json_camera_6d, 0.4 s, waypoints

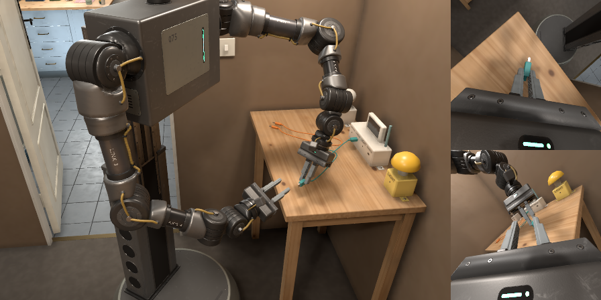R 180 117 1237, 78 -47 42, 61 70 -36, 30. L 274 101 1329, -33 90 27, -68 -43 60, 11. Base. Camera 849, 0 -85 -53
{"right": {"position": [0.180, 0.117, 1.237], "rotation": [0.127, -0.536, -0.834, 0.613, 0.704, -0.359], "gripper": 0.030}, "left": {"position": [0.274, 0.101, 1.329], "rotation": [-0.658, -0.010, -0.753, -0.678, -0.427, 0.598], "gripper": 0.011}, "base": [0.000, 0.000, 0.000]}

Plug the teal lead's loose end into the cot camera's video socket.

{"right": {"position": [0.180, 0.117, 1.237], "rotation": [0.128, -0.535, -0.835, 0.612, 0.705, -0.358], "gripper": 0.030}, "left": {"position": [0.245, 0.081, 1.270], "rotation": [-0.648, 0.164, -0.744, -0.627, -0.669, 0.398], "gripper": 0.000}, "base": [0.000, 0.000, 0.000]}
